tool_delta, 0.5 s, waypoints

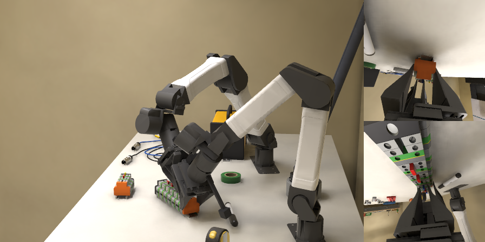R -10 570 1576, 31 75 -58, 88 1 47, 18. L 19 600 1521, -35 72 60, -88 -2 -48, 47. Camera 630, 0 24 97, 100 1 0

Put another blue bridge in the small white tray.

R501503499499500501482 L499497501501499500490
